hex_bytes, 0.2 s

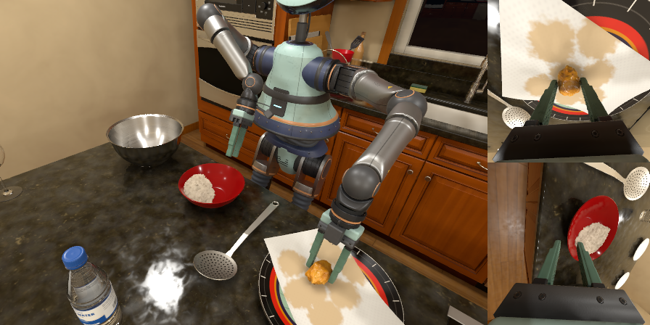R -18 473 766, -25 87 -42, -46 -49 -74, 33. L 198 542 386, -19 97 -18, 73 2 -68, 46. Camera 576, 2 55 83, 100 -4 0

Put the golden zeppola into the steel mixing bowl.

800800800800800800977800800800800800800713
